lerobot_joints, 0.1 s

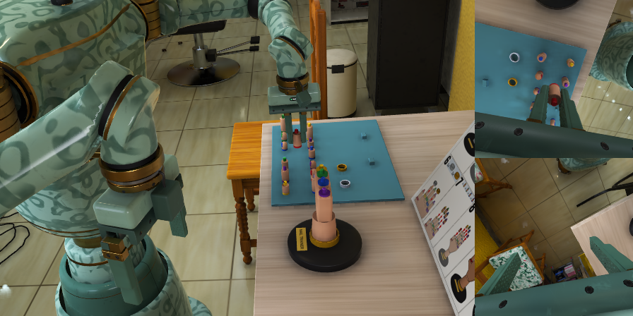R joints 93 69 -64 111 149 -141 97, 440 -363 1044, 0 0 -100, 0 100 0, 110. L joints 94 50 -94 115 -129 100 -39, 453 217 891, 2 0 -100, -96 -29 -2, 18. Torso joints 281. Base. Camera 741 -744 1463, -36 77 -52, 93 36 -11
{"right_j1.pos": 93.0, "right_j2.pos": 68.8, "right_j3.pos": -64.1, "right_j4.pos": 110.7, "right_j5.pos": 149.2, "right_j6.pos": -140.7, "right_j7.pos": 96.6, "right_grip.pos": 100, "left_j1.pos": 93.5, "left_j2.pos": 50.4, "left_j3.pos": -93.8, "left_j4.pos": 114.7, "left_j5.pos": -129.1, "left_j6.pos": 100.3, "left_j7.pos": -38.9, "left_grip.pos": 16, "t1.pos": 281.0, "forward.pos": 0.0, "left.pos": 0.0, "turn_left.pos": 0.0}

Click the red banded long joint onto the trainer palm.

{"right_j1.pos": 93.0, "right_j2.pos": 68.8, "right_j3.pos": -64.0, "right_j4.pos": 110.7, "right_j5.pos": 149.1, "right_j6.pos": -140.6, "right_j7.pos": 96.5, "right_grip.pos": 100, "left_j1.pos": 95.6, "left_j2.pos": 41.4, "left_j3.pos": -92.7, "left_j4.pos": 107.5, "left_j5.pos": -127.7, "left_j6.pos": 102.7, "left_j7.pos": -38.6, "left_grip.pos": 0, "t1.pos": 281.0, "forward.pos": -0.1, "left.pos": 0.0, "turn_left.pos": 0.0}
